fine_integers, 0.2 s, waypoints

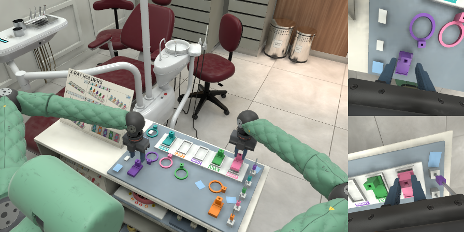R 853 -170 82, 0 0 -100, 2 -100 0, 24. L 617 229 81, 0 0 -100, -1 -100 0, 44. Base. Camera -75 -323 1055, 68 36 -64, 48 -88 1
85252,-17025,8153,31401,302,42,2355,61658,22946,8105,-31390,94,-62,4355,0,0,0

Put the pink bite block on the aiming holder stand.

85251,-16999,7992,31401,302,41,1654,61666,22932,7683,-31408,3,21,4355,40,-54,-1
